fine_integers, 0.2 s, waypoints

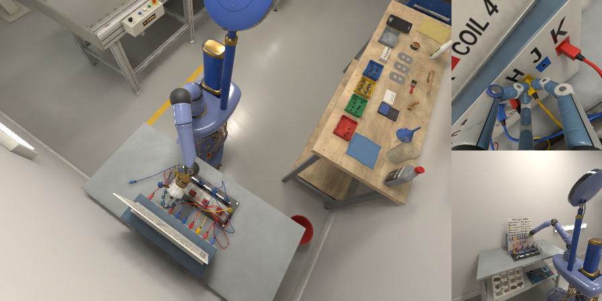R 667 265 201, 81 -12 -58, -59 -26 -77, 4, tips 0 -4 143, 12 9 145, -10 4 144. Base. Camera 665 532 1315, -35 -15 -92, -54 84 7
66681,26489,20056,-18862,15444,-10816,423,0,-358,14259,1248,945,14528,-1049,366,14406,0,0,0

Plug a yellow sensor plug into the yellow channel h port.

67487,26430,19935,-18836,15409,-10842,1810,0,1332,13103,-1644,-954,12281,1763,-991,12313,0,0,0
